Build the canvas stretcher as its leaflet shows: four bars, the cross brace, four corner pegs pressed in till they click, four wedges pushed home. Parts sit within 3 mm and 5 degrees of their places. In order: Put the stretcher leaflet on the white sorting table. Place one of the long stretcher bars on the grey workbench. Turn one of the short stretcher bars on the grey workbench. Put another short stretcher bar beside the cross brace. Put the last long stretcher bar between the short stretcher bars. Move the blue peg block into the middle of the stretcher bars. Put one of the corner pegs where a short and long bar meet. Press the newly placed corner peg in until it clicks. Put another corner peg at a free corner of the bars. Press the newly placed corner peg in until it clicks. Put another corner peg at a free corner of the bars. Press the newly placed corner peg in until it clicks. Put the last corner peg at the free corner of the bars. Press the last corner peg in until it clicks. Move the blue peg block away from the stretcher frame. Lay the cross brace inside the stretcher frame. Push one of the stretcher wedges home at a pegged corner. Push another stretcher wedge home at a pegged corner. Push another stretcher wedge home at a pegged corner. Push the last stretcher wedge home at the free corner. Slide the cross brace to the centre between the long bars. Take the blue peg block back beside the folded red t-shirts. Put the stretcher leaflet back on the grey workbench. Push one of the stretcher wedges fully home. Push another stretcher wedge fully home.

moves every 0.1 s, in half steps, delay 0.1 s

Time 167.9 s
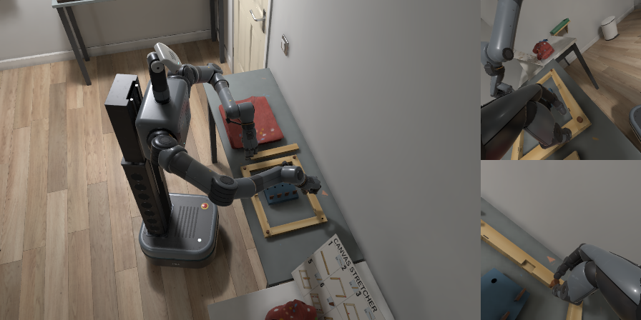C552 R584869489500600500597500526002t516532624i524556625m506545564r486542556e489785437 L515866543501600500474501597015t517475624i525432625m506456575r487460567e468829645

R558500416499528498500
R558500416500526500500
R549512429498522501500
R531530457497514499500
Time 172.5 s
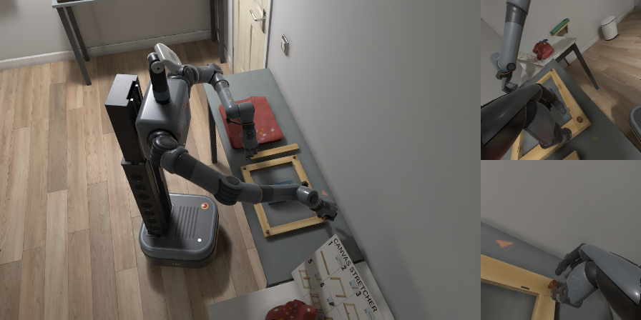C552 R601878465502600502600498501012t517527624i525567625m506544575r487540566e494796445 L515866543501600500474501597015t517475624i525432625m506456575r487460567e468829645

R521496508
R523500507496500502500
R515502504
R505504502
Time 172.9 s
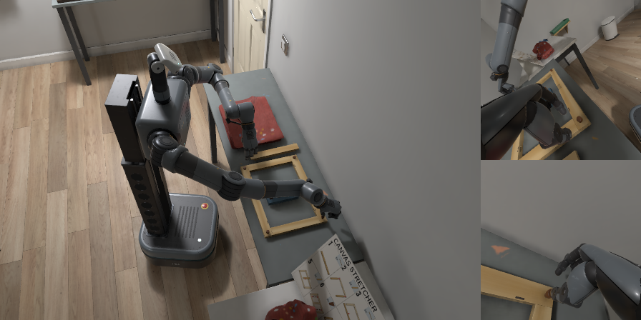C552 R605877467500600500600500501012t517527624i525567625m506544575r487540566e497797451 L515866543501600500474501597015t517475624i525432625m506456575r487460567e468829645

R499508498500500500500
R500510500
R500512500
R501514497
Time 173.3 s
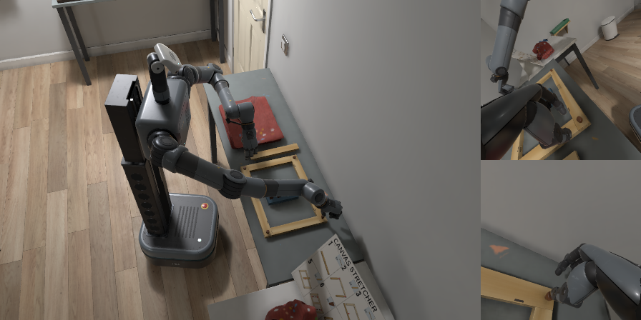C552 R606878467500600500600500501012t517527624i525567625m506544575r487540566e498799453 L515866543501600500474501597015t517475624i525432625m506456575r487460567e468829645

R501518497
R501522497t500499500
R502522499
R500524500
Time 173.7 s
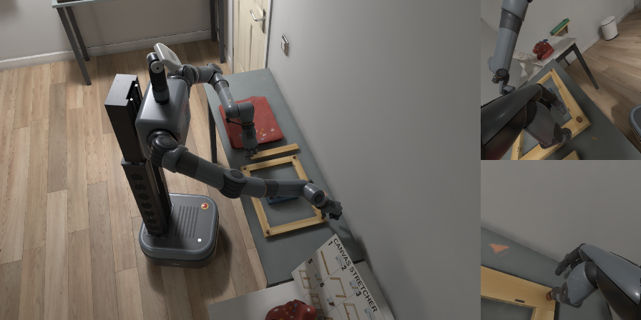C552 R606880467500600500600500501012t517527624i525567625m506544575r487540566e498801455 L515866543502600500474501597015t517475624i525432625m506456575r487460567e468829645

R501526497
R501526497
hold
hold
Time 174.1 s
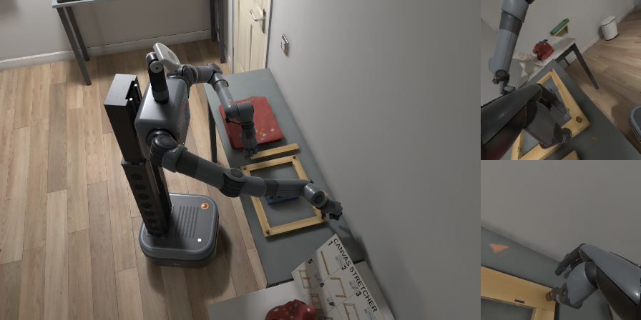C552 R606880467500600500600500501013t517526623i525567625m506544575r487540566e498802456 L515866543502600500474501597015t517475624i525432625m506456575r487460567e468829645

hold
R504526498
R506526499
R504526500t501501500
R501526502
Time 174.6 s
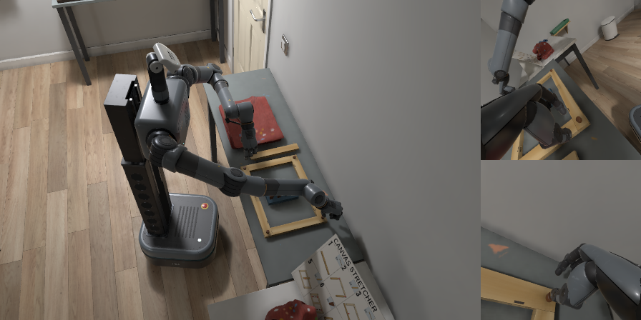C552 R607880467500600500600500501014t516525624i525567625m506544575r487540566e499802457 L515866543502600500474501597015t517475624i525432625m506456575r487460567e468829645

R496526502t501503500
R495526498500500500500t502503500
R496526495
R499526494
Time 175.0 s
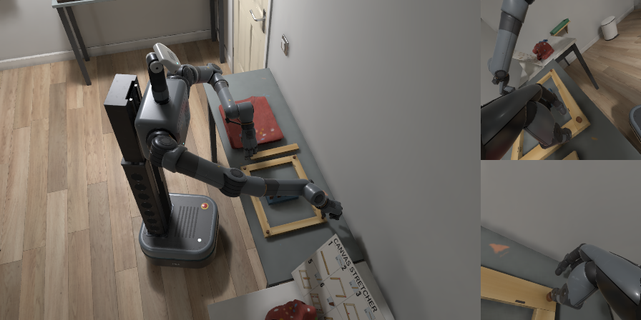C552 R606880467500600500600500501013t516526623i525567625m506544575r487540566e498802456 L515866543502600500474501597015t517475624i525432625m506456575r487460567e468829645

R502526495
R505526496t501501501
hold
R502526499
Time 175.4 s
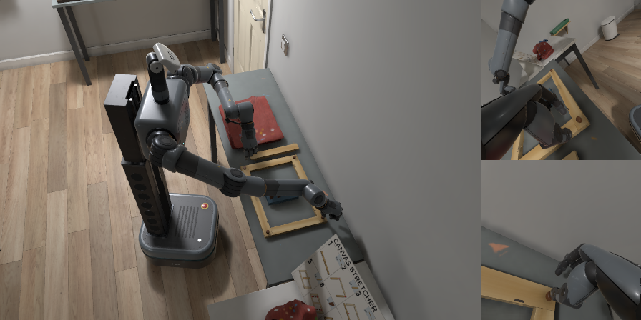C552 R606880467499600500600501501013t518526623i525567625m506544575r487540566e498802457 L515866543502600500474501597015t517475624i525432625m506456575r487460567e468829645

R500526500
Rt500503500
hold
hold
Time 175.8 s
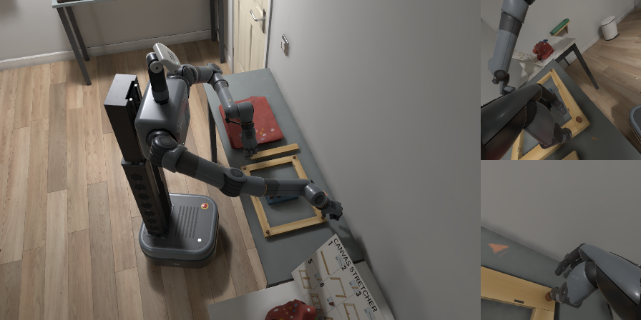C552 R606880467499600500600501501013t517526624i525567625m506544575r487540566e498802457 L515866543502600500474501597015t517475624i525432625m506456575r487460567e468829645

hold
R504528500
hold
R503528501t501504499
R499528503
